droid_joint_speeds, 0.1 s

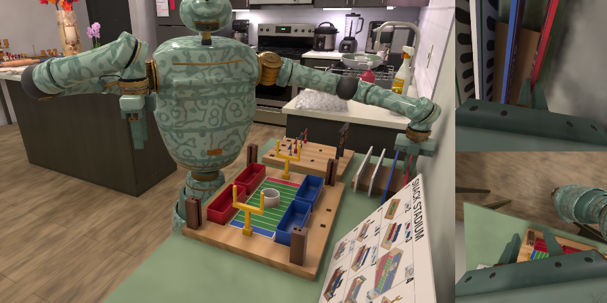R joints 109 59 -79 115 -126 132 115, 432 -272 272, 0 0 -100, -96 26 0, 46. L joints 69 65 -58 61 111 -106 -24, 502 578 68, 0 0 -100, 78 63 0, 6. Torso joints 284. Base. Camera 1188 -301 566, -86 29 -41, 33 95 0

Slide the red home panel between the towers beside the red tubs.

[0.00, 0.01, 0.00, 0.01, 0.00, 0.00, 0.00, 0.58, 0.08, 0.04, 0.01, 0.06, 0.07, -0.14, 0.09, 1.00, 0.000, 0.000, 0.000, 0.00]
